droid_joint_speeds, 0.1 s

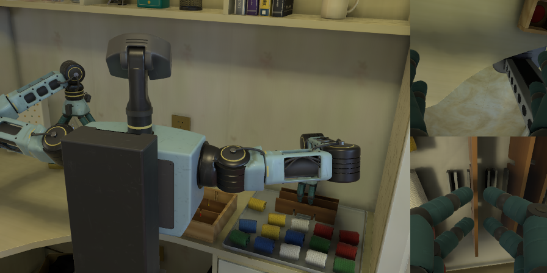R joints 106 75 -119 95 89 -69 28, 487 -431 89, 14 -2 -99, 98 -14 14, 9, tips 19 -13 131, 19 12 131, -19 13 131, -19 -13 131. L joints 128 91 -97 130 -69 114 -46, 311 341 289, 0 0 -100, 0 -100 0, 112, tips 19 66 131, 19 -66 131, -19 -66 131, -19 66 131. Torso joints 657. Base. Camera -824 -389 808, 90 23 -37, 26 -97 3

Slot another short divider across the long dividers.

[-0.19, -0.07, -0.06, -0.08, -0.04, 0.22, 0.10, 0.92, 0.000, 0.000, 0.000, 0.000, 0.000, 0.000, 0.000, 0.000, 0.000, 0.000, 0.000, 0.000, 0.00, 0.00, 0.00, 0.00, 0.00, 0.00, 0.00, 0.00, 0.000, 0.000, 0.000, 0.000, 0.000, 0.000, 0.000, 0.000, 0.000, 0.000, 0.000, 0.000, 0.000, 0.000, 0.000, 0.00]
